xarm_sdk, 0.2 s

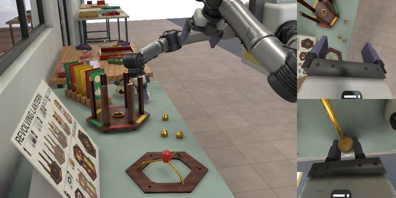R 546 -188 34, -21 -2 -98, 5 -100 1, 35. L 402 194 351, 23 -54 -81, -97 -4 -24, 94. Base. Camera 744 1251 548, -14 -93 -35, -99 17 -3
right.set_servo_cartesian([545.8, -187.5, 34.1, 179.6, 12.1, 3.0])
right.set_gripper_position(318)
left.set_servo_cartesian([402.2, 193.7, 350.5, -163.2, -32.0, -96.8])
left.set_gripper_position(850)
base.move(0.0, 0.0, 0.0)

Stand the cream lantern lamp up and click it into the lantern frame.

right.set_servo_cartesian([549.0, -190.4, 40.3, 179.9, 0.0, -5.0])
right.set_gripper_position(280)
left.set_servo_cartesian([402.0, 193.7, 350.4, -163.2, -32.0, -96.8])
base.move(0.0, 0.1, 0.0)
